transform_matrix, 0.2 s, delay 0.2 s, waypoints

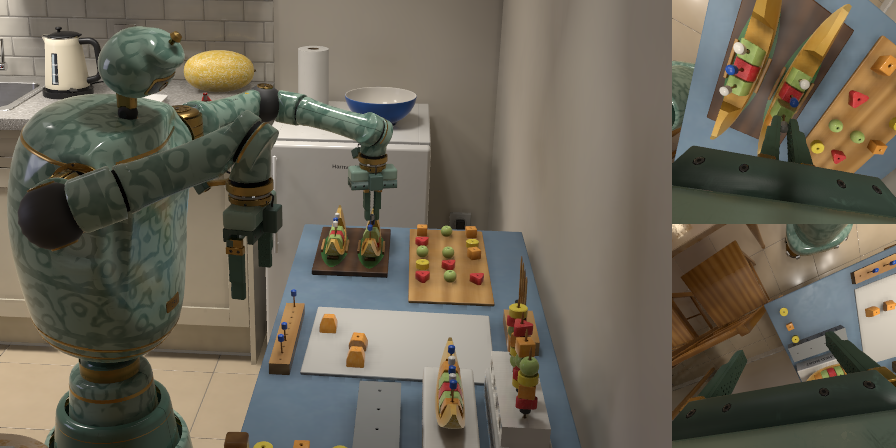R 454 -344 1130, 0 0 -100, 0 100 0, 110. L 454 502 916, 0 1 -100, 90 43 0, 11. Base. Camera 901 -1559 1721, -23 90 -37, 97 25 1
right matrix: -1.000 -0.001 0.002 0.454 -0.001 1.000 -0.001 -0.344 -0.002 -0.001 -1.000 1.130; gripper: 0.110
left matrix: -0.427 0.904 0.000 0.454 0.904 0.427 0.008 0.502 0.008 0.003 -1.000 0.916; gripper: 0.011
base: 0.000 0.000 0.000

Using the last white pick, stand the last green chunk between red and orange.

right matrix: -1.000 -0.001 0.000 0.454 -0.001 1.000 -0.001 -0.344 0.000 -0.001 -1.000 1.130
left matrix: -0.427 0.904 0.002 0.454 0.904 0.427 0.009 0.502 0.007 0.005 -1.000 0.893; gripper: 0.021
base: 0.000 0.000 0.001
